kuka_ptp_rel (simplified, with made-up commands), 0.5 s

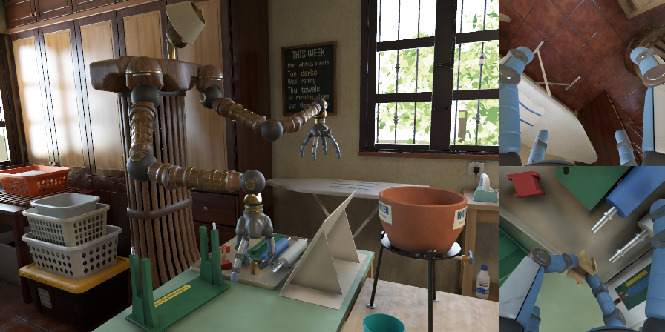R joints 55 55 -82 74 54 -87 18, 735 -432 67, 0 0 -100, 100 -1 0, 22, tips 0 -21 177, 133 0 168, 0 21 176, -133 0 168. L joints -14 66 75 100 -67 -108 13, 607 565 299, 0 0 -100, 4 -100 0, 195, tips 0 110 179, 110 0 179, 0 -110 179, -110 0 179. Torso joints 521. Base. Camera 1314 -1426 596, -50 85 -17, 86 51 -4

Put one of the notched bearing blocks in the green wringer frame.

R: PTP_REL {A1 7.38, A2 3.10, A3 -3.12, A4 14.32, A5 3.56, A6 -6.02, A7 -12.00}
R: GRIP(7.6)
R: SET_index({index_x -11.5, index_y 0.0, index_z 6.5})
R: SET_ring({ring_x 11.5, ring_y 0.0, ring_z 6.5})
L: PTP_REL {A1 0.03, A2 0.03, A3 -0.03, A4 -0.12, A5 -0.03, A6 0.02, A7 0.08}
